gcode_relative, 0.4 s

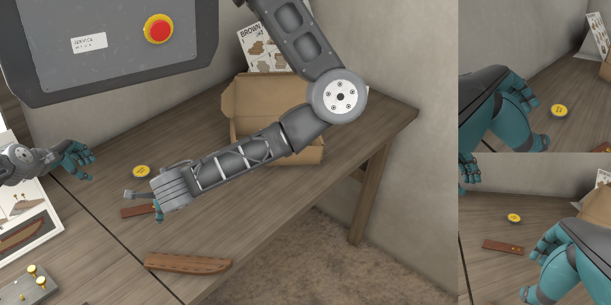R 13 -58 163, 15 15 -98, 88 -48 6, 42, tips 15 18 124, 21 76 125, 4 75 125, -13 76 122. L 234 59 163, -6 -57 -82, -93 34 -16, 44, tips 15 -17 124, 21 -77 126, 4 -76 126, -12 -76 121. Base. Camera -716 140 966, 68 -35 -65, -45 -89 1

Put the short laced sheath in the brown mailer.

T1 G91 G1 X-54.0 Y-27.0 Z-4.2 A-6.8 B6.9 C-4.5 S41.7
T2 G91 G1 X0.0 Y0.0 Z0.0 A0.0 B0.0 C0.0 S43.8
